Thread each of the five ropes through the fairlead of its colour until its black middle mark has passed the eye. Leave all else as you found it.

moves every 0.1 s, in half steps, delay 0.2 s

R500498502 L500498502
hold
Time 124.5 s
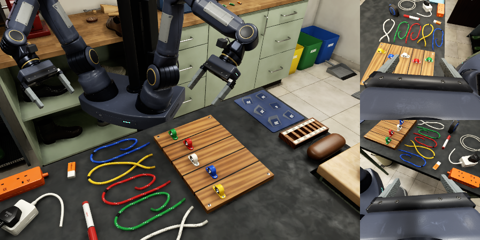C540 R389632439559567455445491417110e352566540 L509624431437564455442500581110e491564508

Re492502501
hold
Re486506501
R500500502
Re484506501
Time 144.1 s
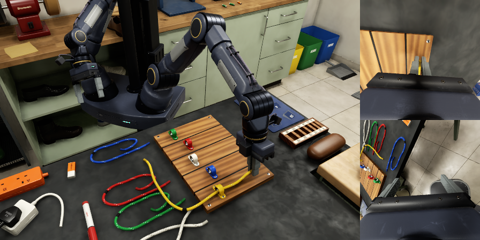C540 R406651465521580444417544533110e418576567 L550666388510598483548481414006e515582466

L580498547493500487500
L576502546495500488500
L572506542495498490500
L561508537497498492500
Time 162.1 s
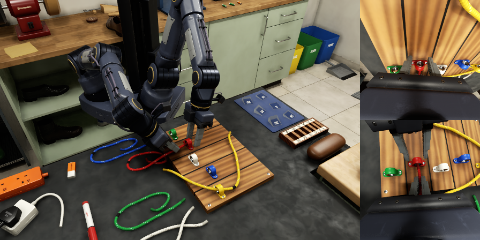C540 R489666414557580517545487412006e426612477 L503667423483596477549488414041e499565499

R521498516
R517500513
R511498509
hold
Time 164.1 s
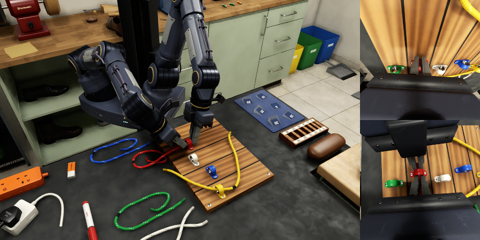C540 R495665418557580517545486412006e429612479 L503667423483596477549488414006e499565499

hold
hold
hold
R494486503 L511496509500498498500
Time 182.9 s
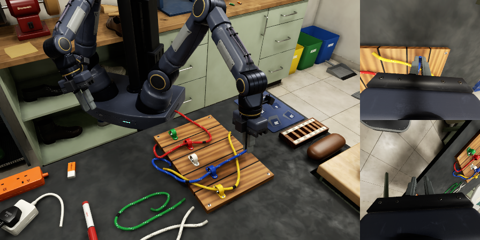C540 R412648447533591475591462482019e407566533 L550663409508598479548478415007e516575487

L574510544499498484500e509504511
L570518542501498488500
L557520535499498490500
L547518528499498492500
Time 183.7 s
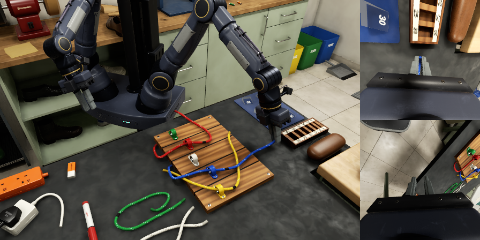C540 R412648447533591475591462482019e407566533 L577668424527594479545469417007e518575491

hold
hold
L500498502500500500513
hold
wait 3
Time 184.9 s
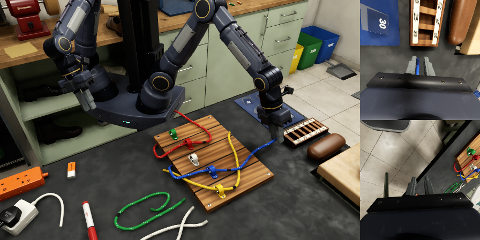C540 R412648447533591475591462482019e407566533 L577668424527594479545468416020e518575491

L457426472498500502500
L434450457499498510500
L417472445499498514500
L410488439499498516500
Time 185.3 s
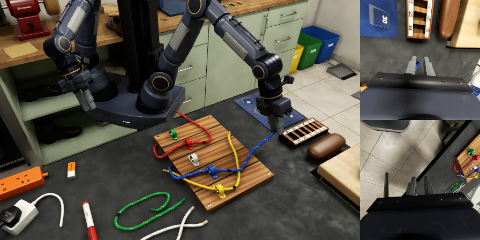C540 R412648447533591475591462482019e407566533 L573655421527594479545468417020e511571491

L409496440499498516500
L409498440497498516500
L410498439497498514500
L410498439499498514500e530522473
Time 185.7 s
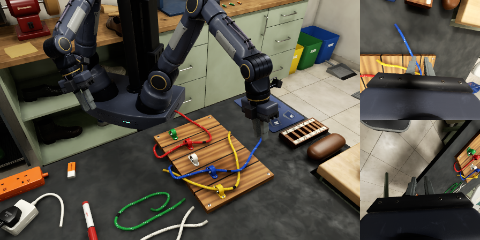C540 R412648447533591475591462482019e407566533 L557651410518596479549472417020e512572489

L410498439499498516500e531526469
L410496439497498516500e527526464
L408496438497498514500
L409496440497498514500
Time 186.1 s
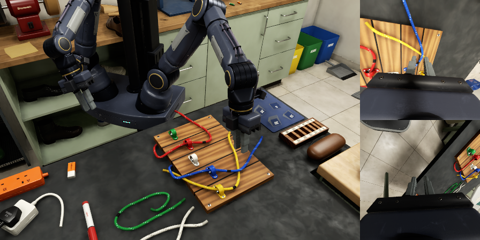C540 R412648447533591475591462482019e407566533 L536651396507597478554478419020e517576483

L408496438497500514500
L409496440497498516500
L409502440497498516500
L411510441497498516500
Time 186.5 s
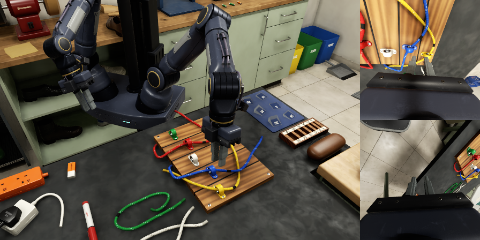C540 R412648447533591475591462482019e407566533 L517651382497597477557483420020e520582474

L413522441497498516500
L421538449499498514500
L434546457499500512500
L451544468497500508500e501538462
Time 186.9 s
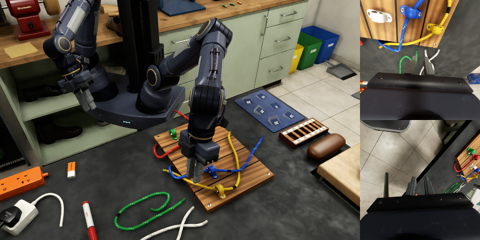C540 R411648447533591475591462482019e407566533 L499653369486596476560489421020e520589461

L466532481497500506500
L483516493
L496502498
hold
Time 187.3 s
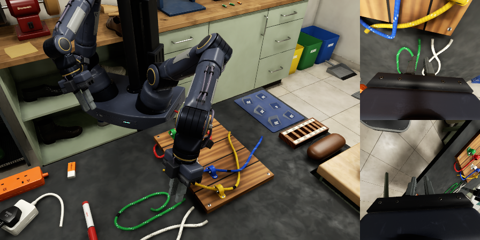C540 R411648447533591475591462482019e407567533 L488662362479595475561492421020e519596452

L498498502
L498498502
hold
hold
L490510497500502502496
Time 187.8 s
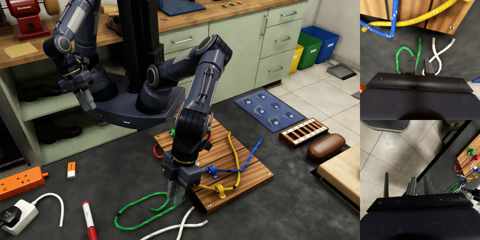C540 R412648447533591475591462482019e407567533 L487663361479594475561492421020e519597451

L483522491498506502500
L483528489498506502500
L490528495
L496524498
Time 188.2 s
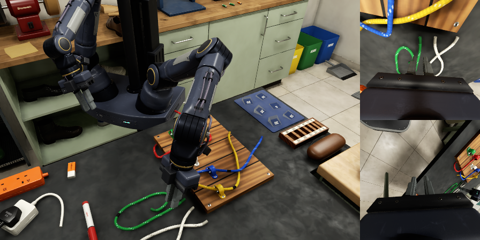C540 R412648447533591475591462482019e407567533 L485666360477594475559493419016e519598450

L498520502
L498512502
hold
hold
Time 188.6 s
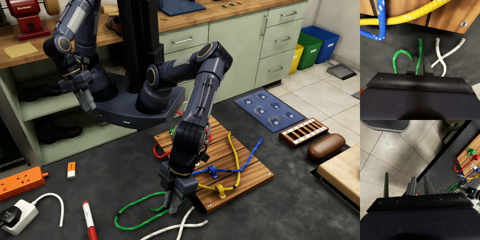C540 R412648447533591475591462482019e407567533 L484671359477594475558493419016e519601448

L498500502500500500484
hold
hold
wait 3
L498494504
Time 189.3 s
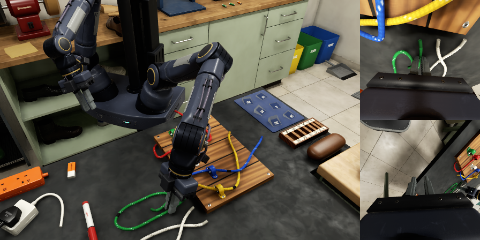C540 R412648447533591475591462482019e407567533 L484672359477594475558493419007e519601448

L497476508
L495454512
L491430517
L488416521
L485412531
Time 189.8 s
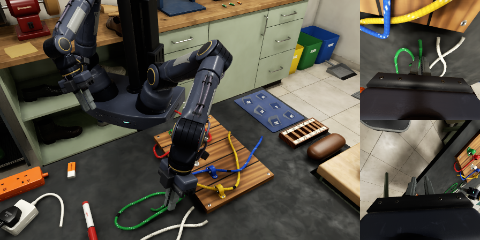C540 R412648447533591475591462482019e407567533 L484668360477594475558493419007e519599449

L480418544500502500500
L467442565498504498500e499452556
L459466584494506497500
L454486596494506497500
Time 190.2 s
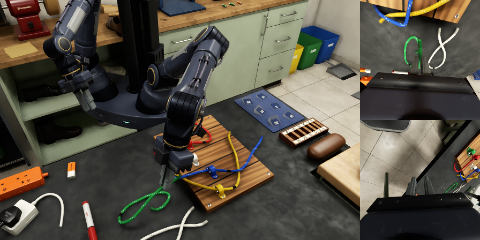C540 R412648447533591475591462482019e407567533 L481651366477594475558492419007e517590456

L449494603494506497500
L449496603496506496500
L450496601496508496500
L450498601496508496500
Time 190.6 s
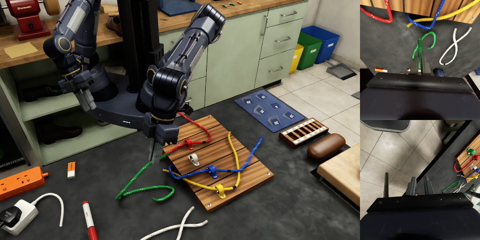C540 R412648447533591475591462482019e407566533 L471647385478593471555487417007e514578473

L452502600494506497500
L466520593496504498500
L483542582498504498500
R500498502 L503562564
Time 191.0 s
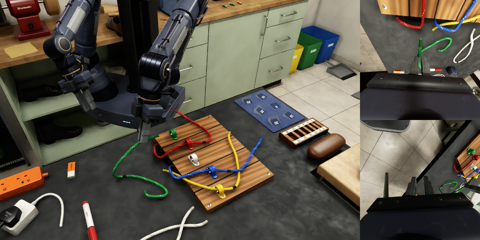C540 R412648447533591475591462482019e408566533 L461647406480593468550482416007e501566493

L518568547
L533552535
L539530531
L528514522
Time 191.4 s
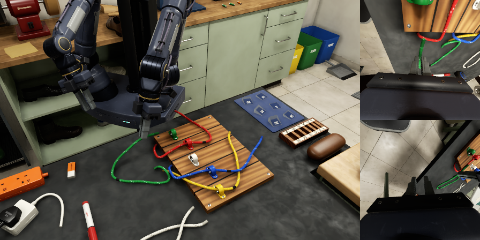C540 R411648447533591475591462482019e407566533 L460657418480592467549481415007e493564502

L513504509
L504500504
hold
hold
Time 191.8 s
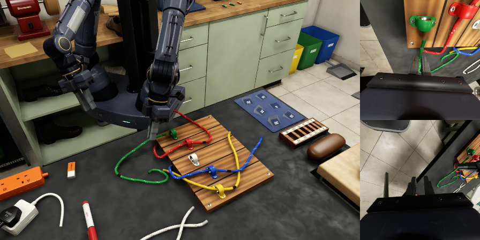C540 R412648447533591475591462482019e407566533 L467663423480592468549481415007e491563505

L507508509500500498500
L515514515
L521512516500500498500
L521504514
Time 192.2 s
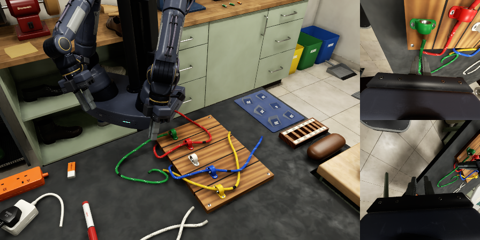C540 R412648447533591475591462482019e407566533 L468664424481593468549481415007e491563505

L521500514
L523498514
L523498512
L525498512e485500511
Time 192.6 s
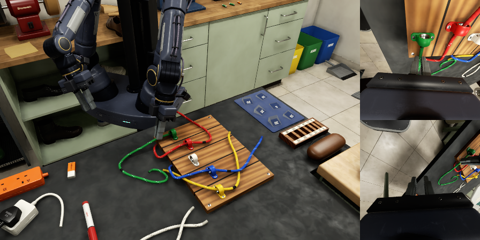C540 R412648447533591475591462482019e407566533 L473665427481593468549480415007e490563507

L523498512
L523498514
L515498511
L508498505
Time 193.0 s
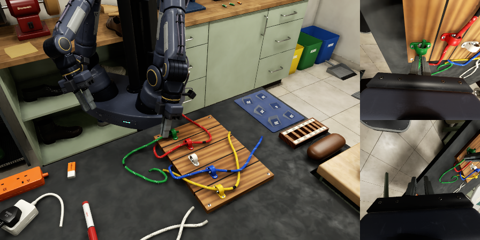C540 R412648447533591475591462482019e407566533 L477665429481593468549480415007e487563510

hold
L502498502
hold
hold
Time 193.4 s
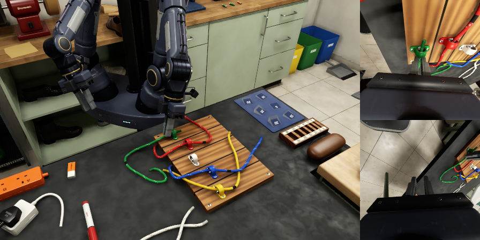C540 R412648447533591475591462482019e407566533 L480665430481593468549480415007e487563511

hold
L498500502500500500536
hold
hold
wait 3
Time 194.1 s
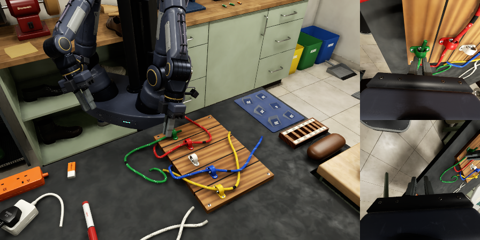C540 R412648447533591475591462482019e407566533 L480665430481593468549480415011e487563511

hold
hold
L506496505502500500500
L519490512506500501500
L530490518508500501500
